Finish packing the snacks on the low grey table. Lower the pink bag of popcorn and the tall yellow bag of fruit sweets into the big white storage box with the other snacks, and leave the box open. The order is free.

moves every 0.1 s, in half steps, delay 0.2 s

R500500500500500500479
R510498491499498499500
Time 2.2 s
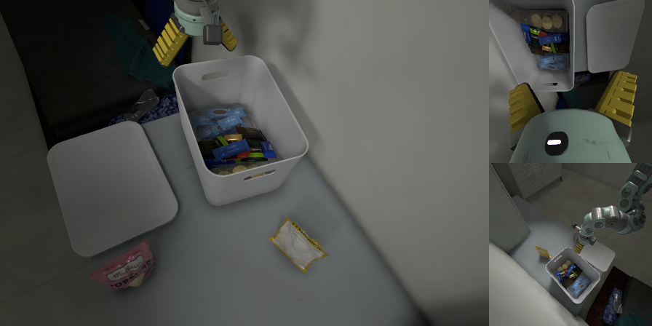C559 R487597359500600500412500453087e453550378

R529494472495496494500
R550488453492492488500
R562486440490490485500
R569484433487490482500
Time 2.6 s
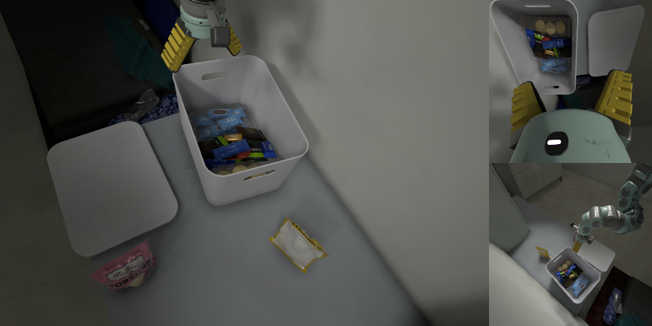C559 R492597355503600498413501451079e455551376

R574482432486488481500
R575482431486488481500
R572482431485488484500
R571482432487488482500
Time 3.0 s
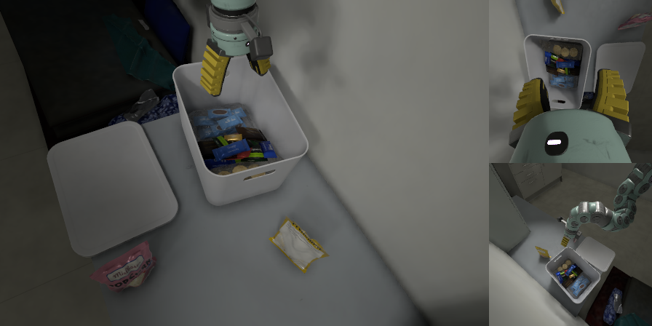C559 R507593341516598489418507443067e464551368

R572480431487490482500
R572482431488490484500
R574482432488488484500
R574480432488488481500
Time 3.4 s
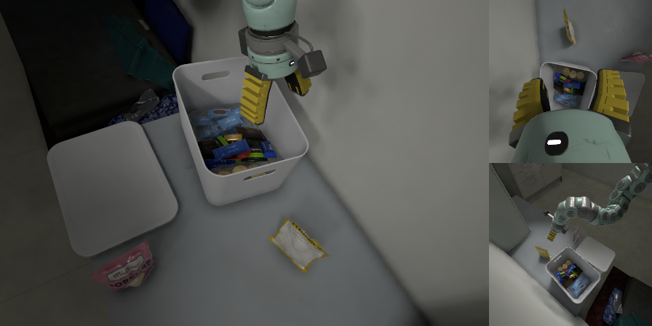C559 R525589324529594481425510435067e474551351

R574482432487488479500
R571482435486486478500
R566484439487486479500
R554486449488488484500
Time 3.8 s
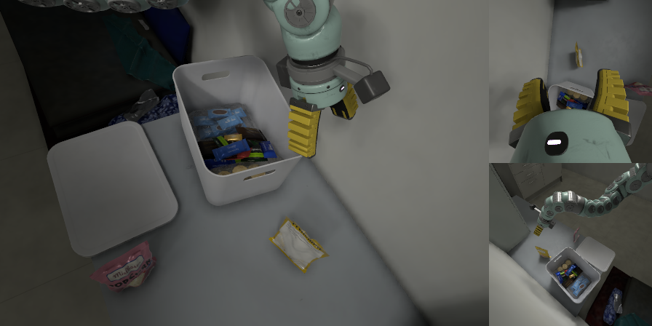C559 R539586311542588476431513428067e479549339

R542488463491492487500
R527492479494496490500
hold
R503498500500498497500
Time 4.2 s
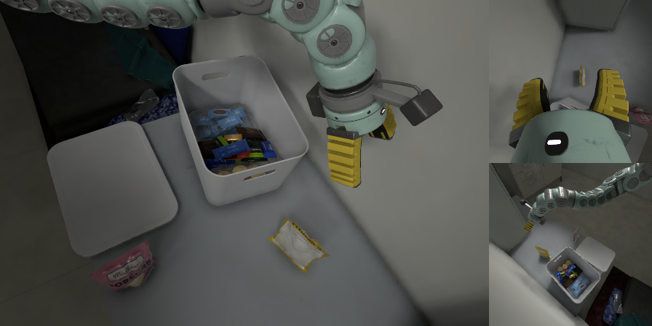C559 R550583301552581472438513423067e483546326

R501498501
hold
R501502501
R500508500e500508500
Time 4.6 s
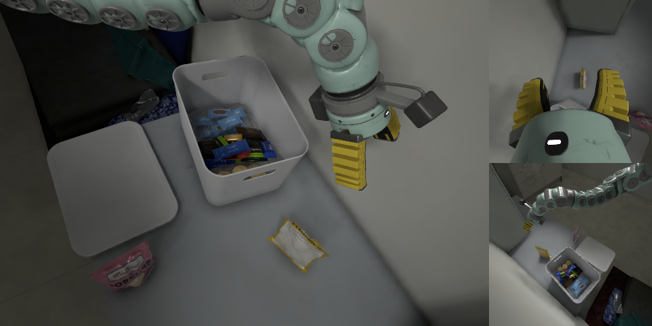C559 R551583301554580472439514422067e483546325

R500516500e500518500
R500526500e500526500
R500534500e500532500
R500542500e500538500
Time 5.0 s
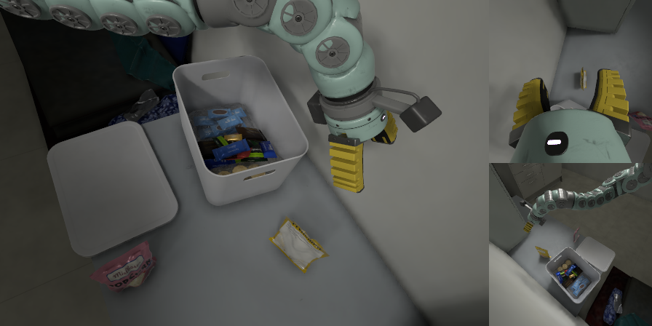C559 R551586301554580472439514422067e483548325

R500544500e500540500
R500538500e500536500
R500532500e500532500
R500530500e500532500
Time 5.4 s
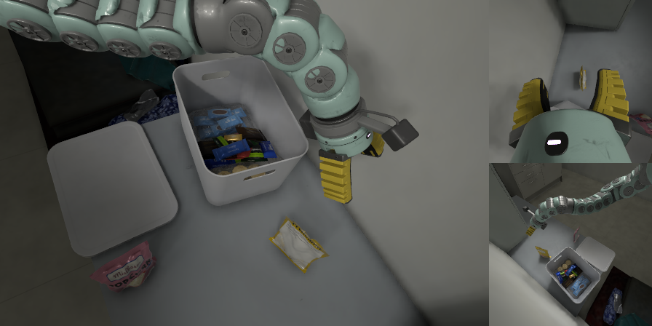C559 R551595301554580472439514422067e483556325

R500534500e500536500
R500540500e500538500
R500536500e500534500
R500528500e500530500
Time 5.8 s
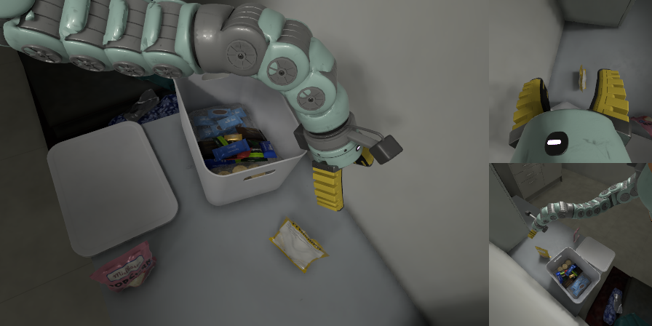C559 R551603301554580472439514422067e483564325

R500530500e500532500
R500532500e500534500
R500538500e500538500
R500538500e500538500
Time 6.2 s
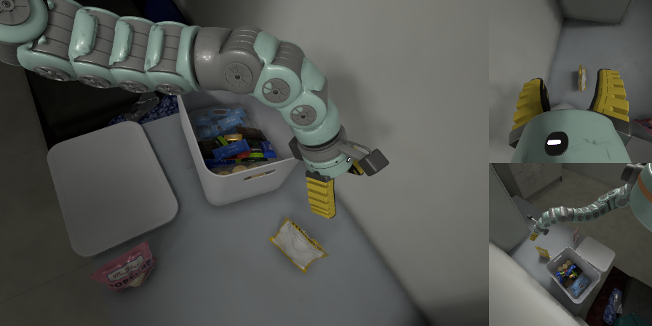C559 R551611301554580472439514422067e483573325

R500538500e500538500
R500538500e500538500
R500538500e500538500
R500536500e500536500
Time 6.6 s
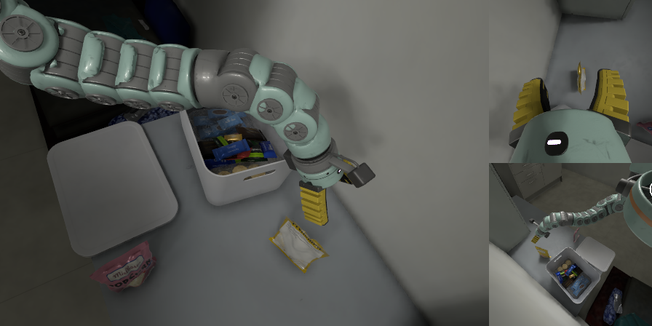C559 R551618301554580472439514422067e483579325

R500532500e500534500
R500536500e500536500
R500538500e500538500
R500538500e500538500
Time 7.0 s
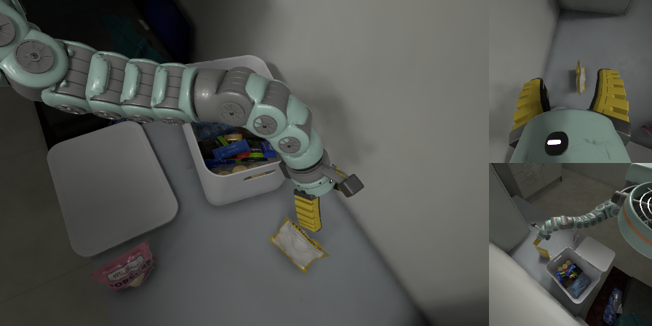C559 R551626301554580472439514422067e483587325

R500538500e500538500
R500536500e500536500
R500534500e500536500
R500536500e500538500
